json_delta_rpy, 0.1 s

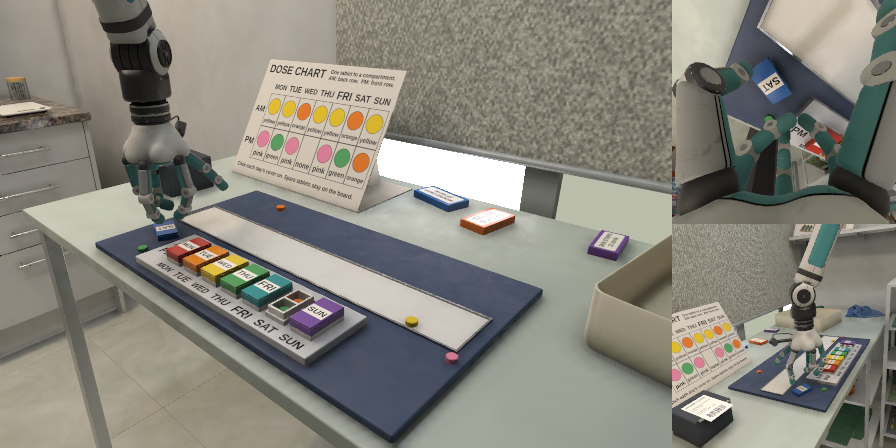R 455 315 71, -1 -2 -100, -22 -97 2, 63, tips 0 -65 147, 112 -37 130, 16 21 146, -15 21 147, 7 2 133. Base. Camera 151 -469 383, 61 69 -40, 75 -66 -1

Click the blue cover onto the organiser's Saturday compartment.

{"arm": {"position": {"x": -0.3, "y": 1.7, "z": -5.6}, "rotation": {"roll": -0.1, "pitch": 0.2, "yaw": -0.4}}}
